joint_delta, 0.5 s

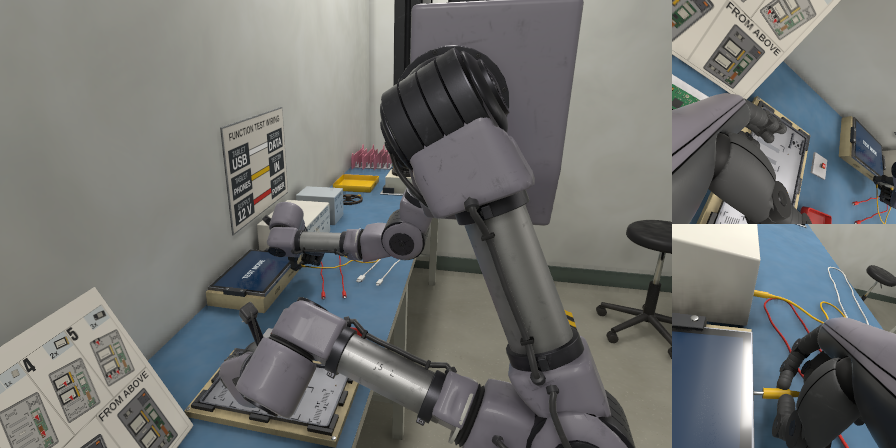R joints 13 8 73 -29 -89 121, 467 -448 838, 26 -7 -96, -45 -89 -6, 0, tips 14 37 108, 21 54 109, 5 45 64, -12 43 57, -28 40 52. L joints -32 11 138 51 -63 63, 310 121 985, 4 -97 -23, -81 -17 57, 96, tips 15 12 123, 26 -105 124, 5 -106 125, -16 -106 122, -40 -102 103. Torso joints 546. Base. Camera 2 715 1440, 27 -89 -35, -96 -28 -3

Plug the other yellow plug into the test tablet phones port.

R515499480499506501500t506519489i499482487m500500500r500500499l500501499 L502500499500500501500t500500500 B500500500
